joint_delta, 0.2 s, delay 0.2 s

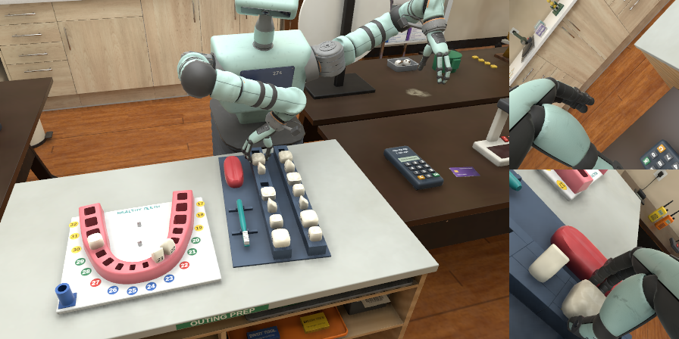R joints 119 36 -96 118 -114 126 -26, 370 -89 52, 0 0 -100, -12 -99 0, 34, tips 13 16 104, 18 63 105, 3 63 105. L joints 98 124 -54 116 135 -91 51, 417 415 292, 0 0 -100, -100 0 0, 81, tips 13 10 103, 18 -89 104, 3 -90 105. Torso joints 149. Base. Camera 1347 -363 733, -79 21 -58, 26 97 0

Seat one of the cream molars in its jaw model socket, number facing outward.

R539518512503526521472485t502521495i499487497m500493498 L501502500501501500499500 B500500500
